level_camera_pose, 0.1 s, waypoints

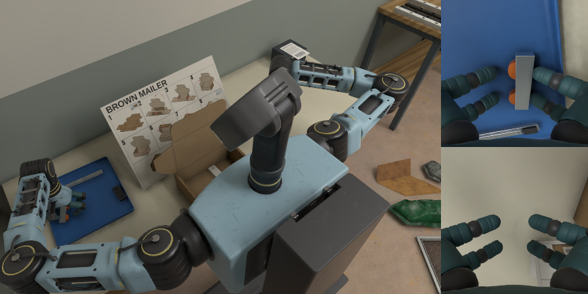R 166 812 811, 0 100 0, -79 0 -61, 29, tips 19 -22 109, 19 23 109, -19 23 109, -19 -23 109. L -502 921 528, 0 100 0, -97 0 -23, 37, tips 19 27 111, 19 -27 111, -19 -27 111, -19 27 111. Base. Camera 1720, -1 75 66, 100 2 0
R541703453500600500421500439029t500500500i500500500m500500500r500500500 L374730382500600500403500477037t500500500i500500500m500500500r500500500 B500500500

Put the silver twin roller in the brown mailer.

R541703453500600501421501439029t500499500i500501500m500501500 L374731382500600500403500476033t500498499i500502499m500502499r500498499
